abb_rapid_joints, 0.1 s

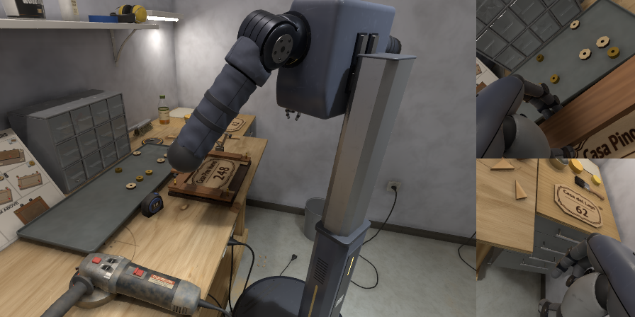R joints 39 85 -74 105 56 -23 27, 452 -430 162, 0 0 -100, 98 20 0, 18, tips 15 24 125, 15 69 126, 6 44 74, -9 40 66, -21 39 60. L joints 15 33 -47 126 -3 -107 82, 415 190 175, 0 0 -100, -82 -57 0, 38, tips 15 -19 124, 24 -72 125, 6 -72 125, -10 -42 56, -22 -42 51. Torso joints 940. Base. Camera -380 701 586, 66 -60 -45, -66 -75 4
T_ROB_R: MoveAbsJ [39.4,84.7,-74.0,104.7,56.5,-22.9,27.0], vmax, fine, tool0;
T_ROB_R: g_MoveTo 17.5;
T_ROB_R: Set_thumb [15.2,24.1,124.5];
T_ROB_R: Set_index [15.4,69.5,125.6];
T_ROB_R: Set_middle [5.9,43.8,74.3];
T_ROB_R: Set_ring [-9.5,39.7,65.6];
T_ROB_R: Set_little [-21.3,38.9,59.9];
T_ROB_L: MoveAbsJ [15.4,33.3,-47.2,126.3,-3.3,-107.0,82.3], vmax, fine, tool0;
T_ROB_L: g_MoveTo 38.1;
T_ROB_L: Set_thumb [14.9,-18.8,124.4];
T_ROB_L: Set_index [23.7,-71.8,125.1];
T_ROB_L: Set_middle [6.0,-72.0,125.3];
T_ROB_L: Set_ring [-10.0,-42.0,56.2];
T_ROB_L: Set_little [-21.7,-41.7,51.3];
Set_torso [939.9];
Set_base [0.0,0.0,0.0];

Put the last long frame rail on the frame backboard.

T_ROB_R: MoveAbsJ [39.4,84.7,-74.0,104.8,56.5,-22.8,27.0], vmax, fine, tool0;
T_ROB_R: g_MoveTo 17.7;
T_ROB_R: Set_thumb [15.0,24.5,124.6];
T_ROB_R: Set_index [15.0,68.9,125.6];
T_ROB_R: Set_middle [5.9,43.9,74.6];
T_ROB_R: Set_little [-20.9,39.0,59.1];
T_ROB_L: MoveAbsJ [16.9,25.5,-53.2,124.6,-9.0,-112.4,83.8], vmax, fine, tool0;
T_ROB_L: g_MoveTo 23.3;
T_ROB_L: Set_thumb [18.0,-47.6,116.5];
T_ROB_L: Set_index [21.8,-57.5,122.2];
T_ROB_L: Set_middle [5.6,-57.4,120.1];
T_ROB_L: Set_ring [-10.5,-41.5,56.7];
T_ROB_L: Set_little [-21.3,-41.7,51.2];
